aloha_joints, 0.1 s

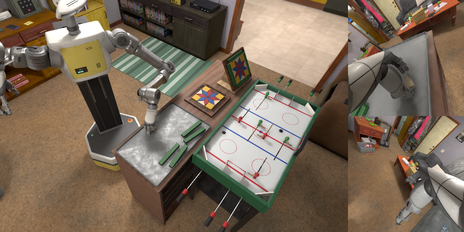R joints 90 115 -55 134 -85 89 -113, 376 -368 437, -1 0 -100, 91 -42 0, 104, tips 9 -10 133, 25 112 135, 7 113 135, -11 113 131. L joints 13 47 -35 128 35 -67 19, 516 210 36, 1 0 -100, -80 60 -1, 57, tips 13 -14 134, 25 -88 135, 7 -88 135, -11 -43 71. Torso joints 747. Base. Camera 1293 -21 1129, -56 30 -77, 46 89 0
[0.227, 0.823, -0.610, 2.231, 0.606, -1.165, 0.337, 0.55, 0.013, -0.014, 0.134, 0.025, -0.088, 0.135, 0.007, -0.088, 0.135, -0.011, -0.043, 0.071, 1.574, 2.007, -0.953, 2.341, -1.487, 1.560, -1.965, 1.00, 0.009, -0.010, 0.133, 0.025, 0.112, 0.135, 0.007, 0.113, 0.135, -0.011, 0.113, 0.131, 0.747, 0.000, 0.000, 0.000]

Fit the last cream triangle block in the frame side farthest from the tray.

[0.216, 0.815, -0.617, 2.214, 0.593, -1.146, 0.328, 0.55, 0.012, -0.014, 0.134, 0.025, -0.088, 0.135, 0.007, -0.088, 0.135, -0.011, -0.043, 0.071, 1.574, 2.007, -0.953, 2.341, -1.487, 1.560, -1.964, 1.00, 0.009, -0.010, 0.133, 0.025, 0.112, 0.135, 0.007, 0.113, 0.135, -0.011, 0.113, 0.131, 0.747, 0.000, 0.000, 0.000]
